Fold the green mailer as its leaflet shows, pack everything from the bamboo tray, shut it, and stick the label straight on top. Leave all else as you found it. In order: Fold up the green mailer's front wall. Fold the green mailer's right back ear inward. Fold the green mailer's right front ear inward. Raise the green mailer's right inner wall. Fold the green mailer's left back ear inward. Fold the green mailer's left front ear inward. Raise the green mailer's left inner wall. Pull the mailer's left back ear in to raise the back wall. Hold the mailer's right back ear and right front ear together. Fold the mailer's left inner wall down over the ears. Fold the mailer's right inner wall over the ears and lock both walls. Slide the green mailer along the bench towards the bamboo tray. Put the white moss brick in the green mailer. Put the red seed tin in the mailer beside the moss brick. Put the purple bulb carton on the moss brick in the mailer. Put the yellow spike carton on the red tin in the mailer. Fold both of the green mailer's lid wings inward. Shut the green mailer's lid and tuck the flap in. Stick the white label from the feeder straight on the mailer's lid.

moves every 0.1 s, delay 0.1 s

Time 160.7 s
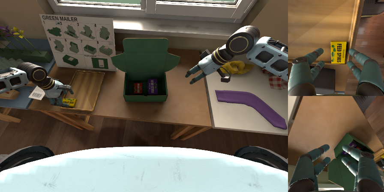C563 R558611334471595511420482443030t519477631i519523631m481523631r481478631e621559268 L393649322500600499496499400060t518538631i519462632m481462632r481538631e377552260 E500562

L500513504
L501506506
L501503507
L501503509r500498500
L500503510r500496500
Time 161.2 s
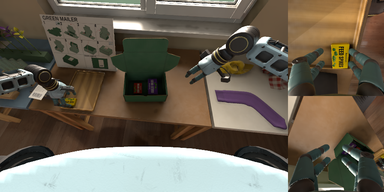C562 R558611334471595511420482443030t519477631i519523631m481523631r481478631e621559268 L393652325500600499496499400061t518538631i519462632m481462632r481540631e378553264 E500562

L500504505r500498500
L500505498
L500505495
hold
hold
